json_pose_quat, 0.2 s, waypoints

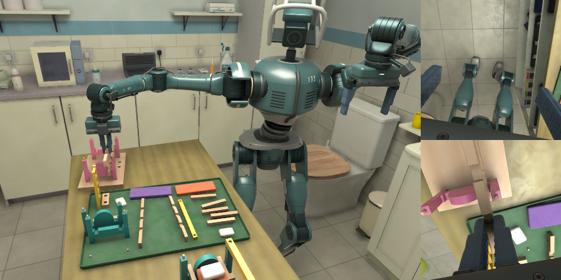R 226 -706 162, 0 0 -100, -10 99 1, 9. L 477 62 406, 0 0 -100, 0 -100 0, 110. Base. Camera 1202 -458 691, -88 11 -45, 11 99 4
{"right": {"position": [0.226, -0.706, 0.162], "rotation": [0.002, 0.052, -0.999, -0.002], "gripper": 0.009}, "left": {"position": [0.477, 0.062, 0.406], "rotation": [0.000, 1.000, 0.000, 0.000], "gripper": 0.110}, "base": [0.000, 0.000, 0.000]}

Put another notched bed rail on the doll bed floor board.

{"right": {"position": [0.189, -0.740, 0.161], "rotation": [0.000, 0.064, -0.998, -0.001], "gripper": 0.000}}
